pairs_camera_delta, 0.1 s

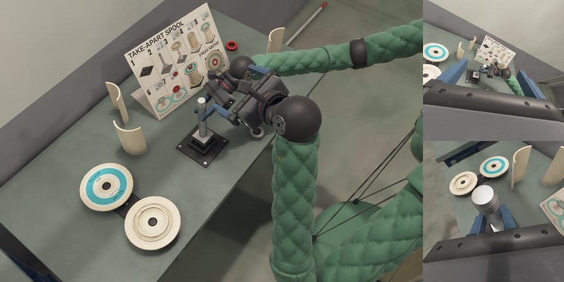R -38 -94 1307, -67 69 26, -55 -70 45, 31. L 56 -118 857, -48 -38 79, 67 -74 6, 110. Camera 1258, -1 -54 -84

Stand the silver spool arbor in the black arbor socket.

R: position x=-2 y=+9 z=+8 rotation rx=+0.0 ry=-0.4 rz=+0.0 grip=-31 | L: position x=+0 y=+0 z=+0
